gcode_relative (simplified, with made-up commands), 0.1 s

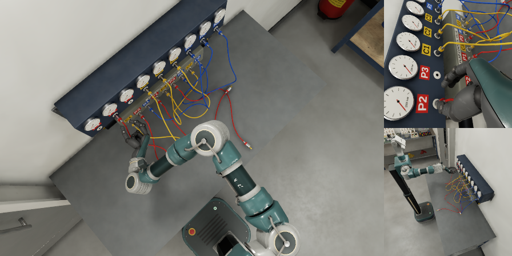R 662 -70 346, 100 -2 0, -2 -91 -41, 29, tips 15 27 124, 24 66 125, 8 75 126, -10 41 67, -22 39 59. Base. Camera 326 -85 1322, 16 -15 -97, -69 -72 0

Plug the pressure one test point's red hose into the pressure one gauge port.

G91 G1 X-13.4 Y1.5 Z10.6 A0.0 B0.0 C0.0 S25.3
M100 (base) 0.1 0.0 0.1
